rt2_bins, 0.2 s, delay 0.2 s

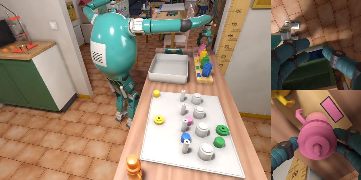R 494 -595 949, 1 -1 -100, 24 97 -1, 47, tips 0 -32 145, 12 32 146, -12 33 146. L 332 329 1097, -1 0 -100, 100 8 -1, 19, tips 0 19 145, 12 -17 147, -12 -17 147. Base. Camera -874 -951 1475, 59 53 -61, 62 -78 -6

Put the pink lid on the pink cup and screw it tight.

0 127 129 128 130 128 60 191 128 128 128 128 128 128 128 128 128 128 128 128 128 128 128 218 128 128 128 128 128 128 128 128 128 128 128 128
